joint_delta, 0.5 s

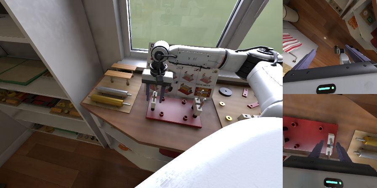R joints 80 60 -82 107 -95 91 88, 443 -294 934, 0 0 -100, 67 75 0, 56. L joints 139 72 -124 119 108 -95 51, 360 340 1063, 0 0 -100, 13 -99 0, 128. Torso joints 390. Head -30 45. Camera 140 -41 1362, 61 -35 -71, -50 -87 0

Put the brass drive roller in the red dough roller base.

R559496523497549563504500 L497501498502497504500500 T503 E501500
